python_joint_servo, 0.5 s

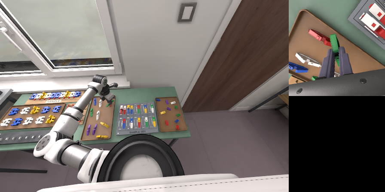R joints -77 71 92 98 110 91 19, 700 230 67, 0 2 -100, -64 -76 -2, 10. Torso joints 636. Base. Camera 244 -5 720, 61 -4 -79, -6 -100 0
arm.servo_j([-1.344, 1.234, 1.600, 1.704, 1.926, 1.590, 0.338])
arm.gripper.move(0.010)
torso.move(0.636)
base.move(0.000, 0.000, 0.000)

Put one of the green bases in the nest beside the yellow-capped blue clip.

arm.servo_j([-1.294, 1.311, 1.718, 1.894, 1.879, 1.525, 1.165])
arm.gripper.move(0.000)
